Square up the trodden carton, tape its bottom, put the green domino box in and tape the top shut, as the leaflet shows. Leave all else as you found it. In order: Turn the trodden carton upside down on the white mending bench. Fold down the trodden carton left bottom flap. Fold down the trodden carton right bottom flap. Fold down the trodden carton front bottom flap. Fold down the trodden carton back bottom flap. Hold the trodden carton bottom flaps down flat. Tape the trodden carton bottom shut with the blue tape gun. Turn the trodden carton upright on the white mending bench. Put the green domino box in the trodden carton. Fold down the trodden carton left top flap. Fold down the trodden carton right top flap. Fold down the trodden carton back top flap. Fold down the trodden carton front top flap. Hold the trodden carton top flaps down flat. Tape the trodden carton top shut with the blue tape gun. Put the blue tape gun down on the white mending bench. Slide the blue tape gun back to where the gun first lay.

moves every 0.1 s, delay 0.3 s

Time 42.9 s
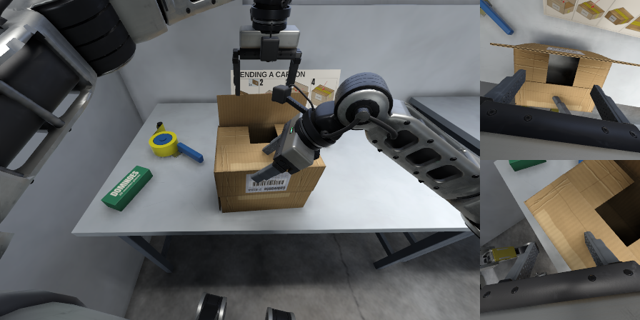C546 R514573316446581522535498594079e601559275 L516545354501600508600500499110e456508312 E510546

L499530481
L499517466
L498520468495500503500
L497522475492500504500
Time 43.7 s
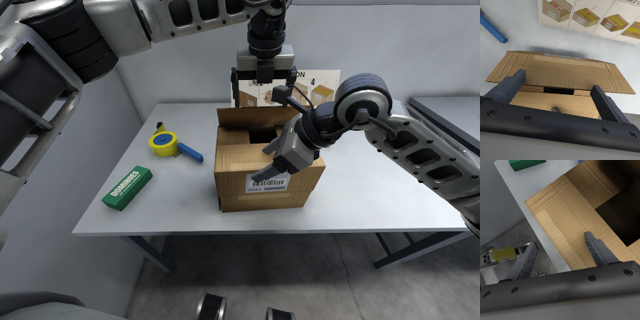C546 R514573317446581522535498594080e601559275 L516556349504599514600496496110e448512314 E510546

L495531491493498504500
L496529493496498503500
L497524496
L498518498499499502500
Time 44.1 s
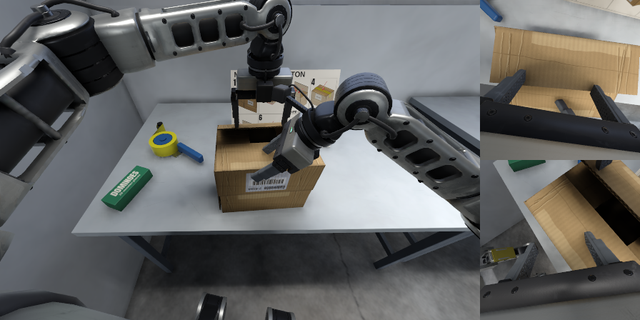C546 R514573317446581522535498594080e601559275 L515566342502600502600498497110e447518315 E510546

L499511499
hold
hold
hold
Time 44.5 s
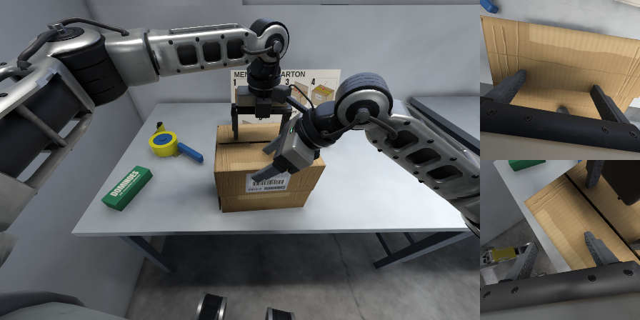C546 R514573317446581522535498594079e601559275 L514573341500600500600500498110e447521315 E510546

R502506500498500500530 L498479512500496500460
L493455521500492500460
L480447518500492500460
R501503500497501499500 L464454510500495500478
R501489498 L451464509501498501500e464480492
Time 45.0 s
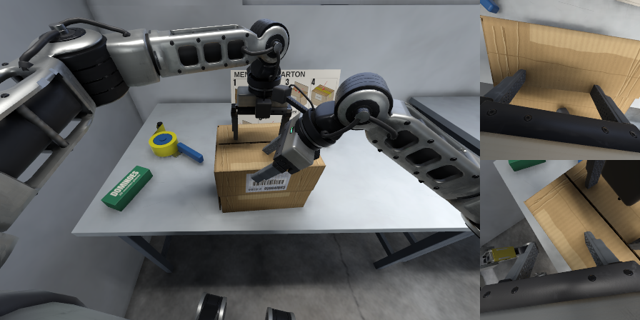C546 R514573316446581522535498594104e601559274 L514567344501600500600499502092e448517315 E510546

R502474496 L446477512502499501500
R502463494 L447496523505497501500
R500462496 L450513535508496502500
R495469510500498503500 L452525539510496503500
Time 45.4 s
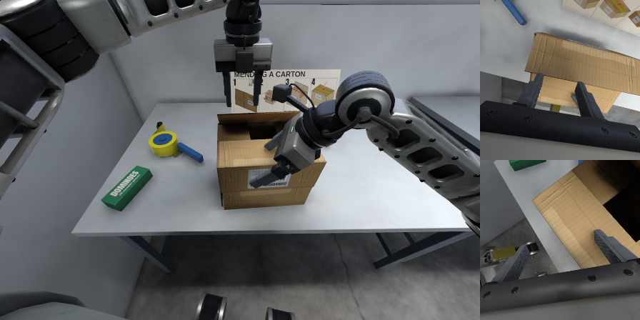C546 R514569316447582521535499593109e601556276 L498549349500600502600500509054e435509311 E510546

R490478526501497506500 L454530538511495503500
R486487535503496508500 L456536535511495502500
R484494536504496510500 L459541532512495502500
R483497536504496510500 L464548526513494503500
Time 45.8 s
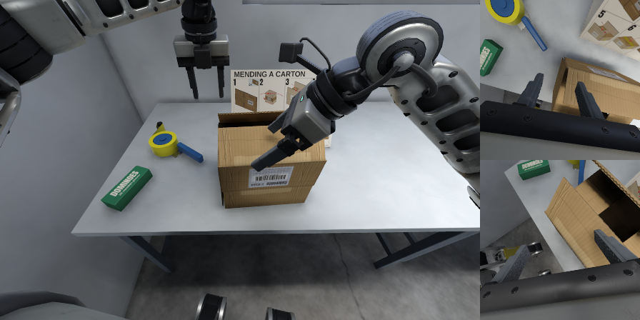C546 R513555317444581520534500594109e598550281 L476555363497599513599501514054e422514309 E510546

R485500534503496509500 L469553519514494503500
R491513522502497506500 L476558511514494503500
R497527508501501503500 L483560504514494503500
R500529499501511501500 L492561496513495503500
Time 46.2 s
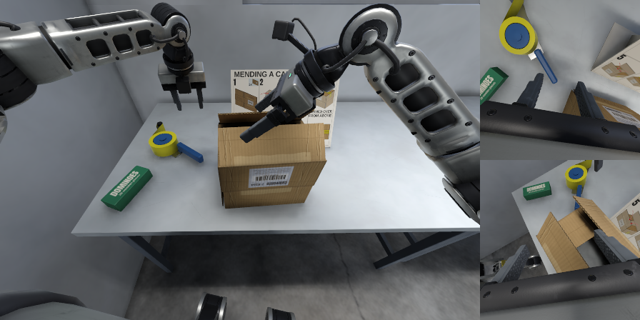C546 R506552333433571520528500596109e590552285 L460573375491595530597502523054e413523306 E510546

R501524496500521500500 L497557491512495502500e496522497
R501523494500526499500 L500536492507497501500
R501523493499528500500e502517489 L501513497
R501521492499526500500e497518491 L501501500
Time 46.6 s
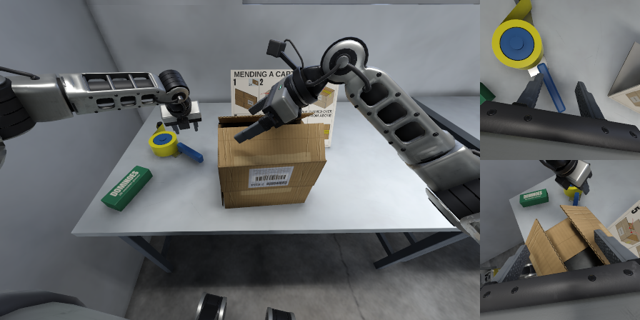C546 R505561336432568527536500593109e592558281 L453599376484587547595501531054e409534305 E510546

R500521492499522500500
R500519494499516500500
R500516496499510499500
R499511497498505499500
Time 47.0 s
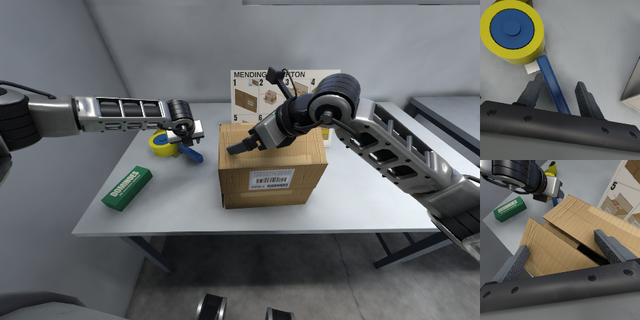C546 R505568334445568548565499576109e593564278 L453605375483585550595500533054e409535305 E510546

R498509498
hold
R501507501499500498500
hold
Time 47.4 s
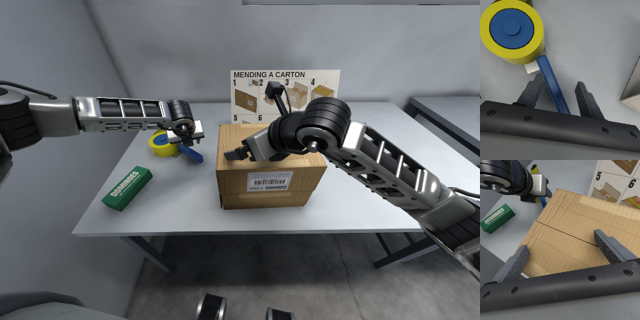C546 R505572332452567557577500564109e591567277 L453605375483585550595500533054e409535305 E510546

hold
hold
L500501501
hold
L500501501
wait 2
L497508496500494500510
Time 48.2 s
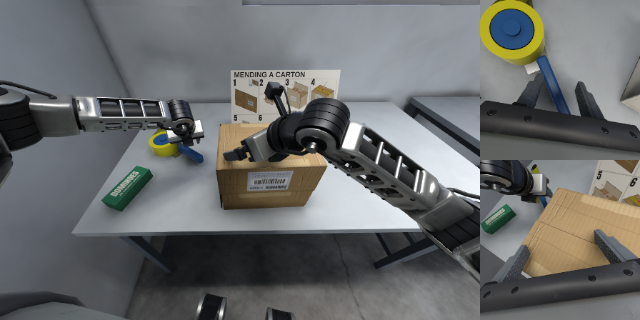C546 R505572332452567557577500564109e591568277 L453605375483585550595500533054e410535305 E510546

L495516491500489500500
L496522493500492500500
L499524497500497500500
L498519497
L496513494501500501500
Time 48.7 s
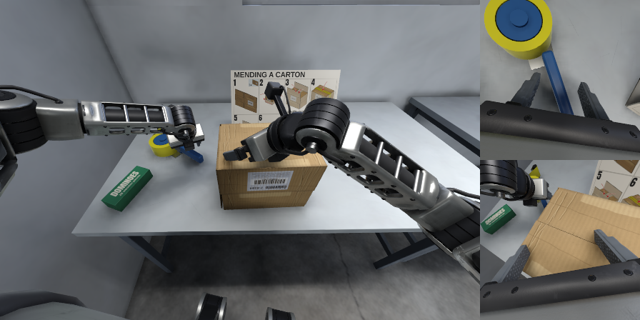C546 R505572332452567557577500564109e591568277 L452611372478585548591500542064e411538305 E510546

L489506487505498503500
L484503480510496505500
L480502479512495506500
L479503480512495506500
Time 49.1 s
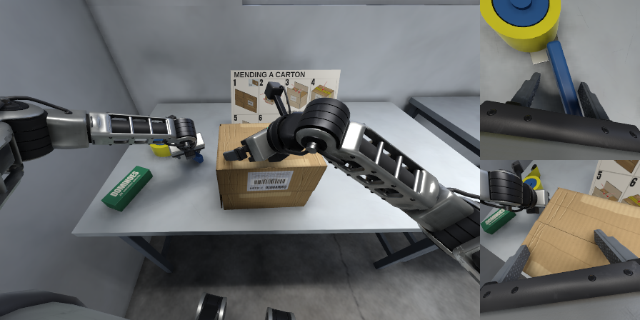C546 R505572332452567557577501564109e591568277 L450617369476583550590500543065e410541304 E510546

L477502482512495507500
L478502486512495508500
L491504501511497507500e508508504
L506506514510499506500
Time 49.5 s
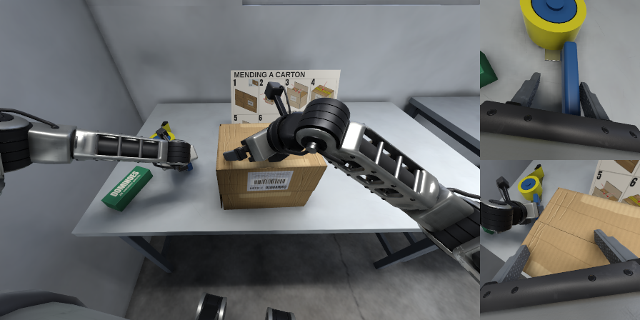C546 R505572332452567557577501564109e591568277 L441617361465570562587500550065e404543300 E510546

L509503514506500504500
hold
hold
L501501500500500500500
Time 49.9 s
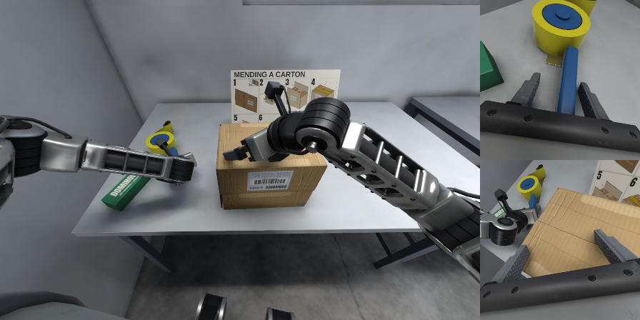C546 R505572332452567557577501564109e591567277 L440618363457558570585500552064e408547302 E510546

hold
L500501501500500500460
L500500501500500500460
L500500500500500500460
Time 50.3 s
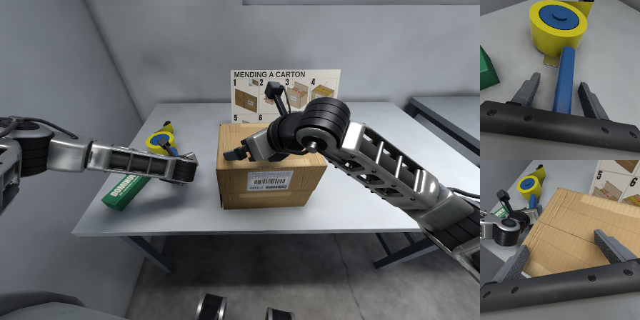C546 R505572332452567557577501564109e591567277 L441618363457557570585500552064e409547302 E510546

L500500500500500500474
hold
hold
L500497500
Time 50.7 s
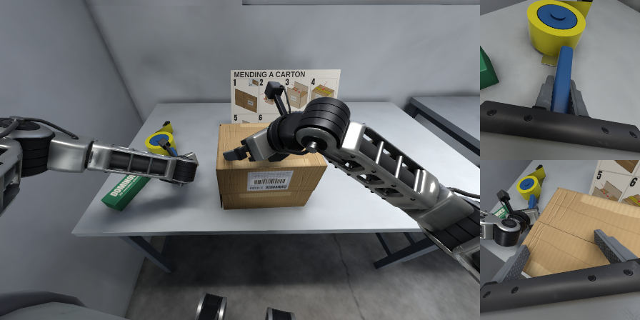C546 R505572332452567557577501564109e591567277 L441618363457557570585500552022e408547302 E510546

L500481500
L501461499499501501500
L506446494498505506500e489472498
L512442486496509510500
L517441482494512513500
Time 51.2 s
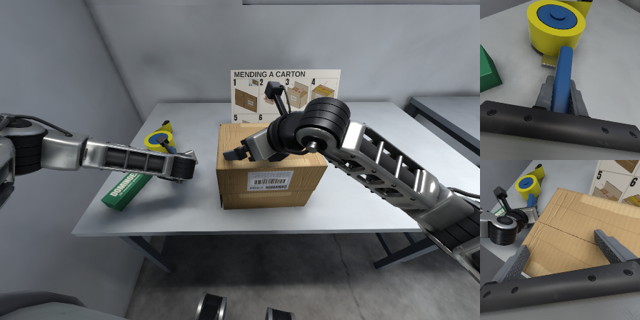C546 R505572332452567557577501564109e591567276 L441614362458559569585500552022e407546302 E510546

L518441479492514514500
L520441479492516515500e500469500
L521441479492517516500e506467502
L524442480492518516500e508466502
